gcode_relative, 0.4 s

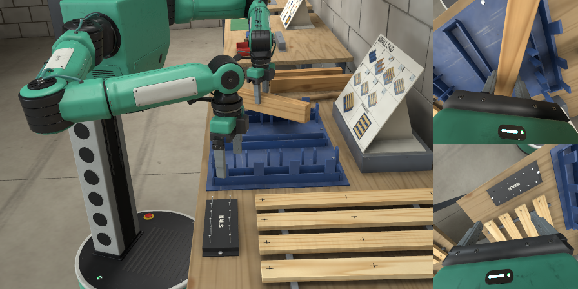R 556 -433 233, 0 0 -100, 0 100 0, 110. L 470 183 147, 0 0 -100, 33 94 0, 38. Base. Camera 874 -1326 749, -32 83 -45, 94 33 -6

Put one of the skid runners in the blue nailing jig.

T1 G91 G1 X0.1 Y-0.4 Z-0.2
T2 G91 G1 X36.5 Y-90.6 Z0.0 A0.1 B-0.4 C11.5 S27.7
